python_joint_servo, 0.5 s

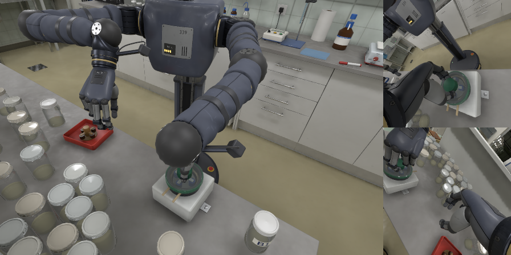R joints 94 32 -85 112 -119 83 -109, 532 -52 168, 0 0 -100, 99 17 0, 35, tips 15 21 124, 24 72 125, 6 72 125, -10 41 66, -21 39 59. L joints 92 13 -100 33 124 -116 -139, 590 176 106, -1 -2 -100, 95 30 -2, 29, tips 17 -24 124, 23 -70 125, 6 -66 125, -10 -42 56, -22 -41 51. Torso joints 720. Base. Camera 931 271 535, -76 -18 -63, -27 96 5
right.servo_j([1.638, 0.565, -1.479, 1.958, -2.076, 1.448, -1.904])
right.gripper.move(0.035)
right.move_thumb(0.015, 0.021, 0.124)
right.move_index(0.024, 0.072, 0.125)
right.move_middle(0.006, 0.072, 0.125)
right.move_ring(-0.010, 0.041, 0.066)
right.move_little(-0.021, 0.039, 0.059)
left.servo_j([1.604, 0.226, -1.751, 0.569, 2.165, -2.020, -2.421])
left.gripper.move(0.029)
left.move_thumb(0.017, -0.024, 0.124)
left.move_index(0.023, -0.070, 0.125)
left.move_middle(0.006, -0.066, 0.125)
left.move_ring(-0.010, -0.042, 0.056)
left.move_little(-0.022, -0.041, 0.051)
torso.move(0.720)
base.move(0.000, 0.000, 0.000)

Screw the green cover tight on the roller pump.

right.servo_j([1.638, 0.562, -1.479, 1.959, -2.077, 1.450, -1.902])
right.move_index(0.023, 0.071, 0.125)
right.move_middle(0.007, 0.072, 0.125)
left.servo_j([1.609, 0.277, -1.736, 0.639, 2.174, -1.974, -2.319])
left.gripper.move(0.031)
left.move_thumb(0.017, -0.022, 0.124)
left.move_index(0.023, -0.072, 0.125)
left.move_middle(0.006, -0.068, 0.125)
left.move_ring(-0.010, -0.043, 0.056)
left.move_little(-0.021, -0.041, 0.052)
